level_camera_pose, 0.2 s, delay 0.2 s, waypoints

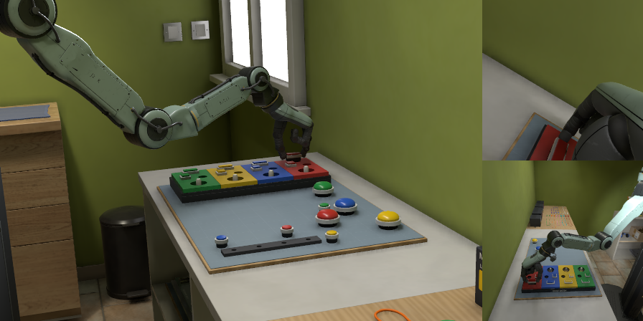R 125 493 2100, -4 99 13, 97 0 26, 24, tips 19 26 149, 20 84 150, 8 53 76, -13 51 67. Base. Camera 572, -1 24 97, 100 5 0
R531623775496599513597500526024t500500500i500500500m500500500r500500500 B500500500

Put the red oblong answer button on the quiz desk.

R531624775496599514597500526009t501515497i502486497
